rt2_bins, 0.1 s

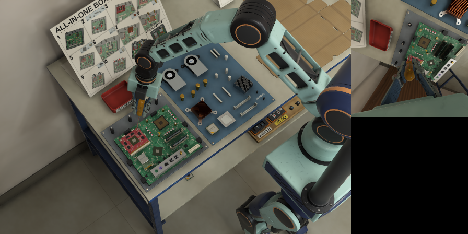R 505 331 135, 2 19 -98, -78 -61 -14, 18. Base. Camera -184 678 1521, 38 -27 -88, -61 -80 -2

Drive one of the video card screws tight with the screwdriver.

0 128 127 127 128 128 128 255 128 128 128
